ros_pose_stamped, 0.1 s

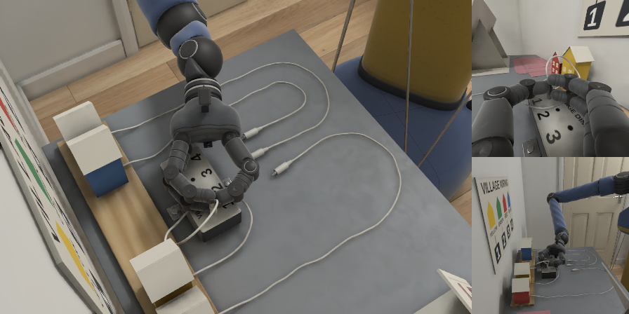R 804 -154 69, 83 55 -6, 55 -83 -2, 0, tips 0 -13 159, 15 4 160, -15 12 161. Camera 1107 56 813, -45 -25 -86, -47 88 -1
pose: {position: {x: 0.8043, y: -0.1542, z: 0.0694}, orientation: {x: -0.701, y: -0.203, z: -0.653, w: 0.204}}
gripper: {position: 0.0000}
thumb: {thumb_x: 0.0000, thumb_y: -0.0125, thumb_z: 0.1593}
index: {index_x: 0.0152, index_y: 0.0042, index_z: 0.1601}
middle: {middle_x: -0.0152, middle_y: 0.0117, middle_z: 0.1608}

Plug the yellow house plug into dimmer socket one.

pose: {position: {x: 0.8040, y: -0.1544, z: 0.0703}, orientation: {x: -0.701, y: -0.202, z: -0.652, w: 0.204}}
gripper: {position: 0.0117}
thumb: {thumb_x: 0.0000, thumb_y: -0.0215, thumb_z: 0.1593}
index: {index_x: 0.0152, index_y: 0.0192, index_z: 0.1601}
middle: {middle_x: -0.0152, middle_y: 0.0197, middle_z: 0.1598}
